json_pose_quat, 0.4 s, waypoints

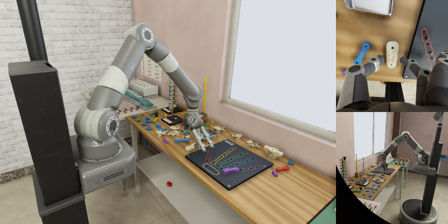R 592 103 41, 0 -4 -100, 5 -100 4, 42, tips 0 -34 176, 30 122 159, 0 32 178, -30 122 159. Base. Camera -127 -684 644, 53 76 -37, 82 -58 0
{"arm": {"position": [0.592, 0.103, 0.041], "rotation": [0.021, 1.000, 0.024, 0.000], "gripper": 0.042, "thumb": [0.000, -0.034, 0.176], "index": [0.030, 0.122, 0.159], "middle": [0.000, 0.032, 0.178], "ring": [-0.030, 0.122, 0.159]}, "base": [0.000, 0.000, 0.000]}

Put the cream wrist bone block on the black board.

{"arm": {"position": [0.592, 0.102, 0.030], "rotation": [0.020, 1.000, 0.019, 0.001], "gripper": 0.043, "index": [0.030, 0.125, 0.156], "ring": [-0.030, 0.125, 0.156]}}
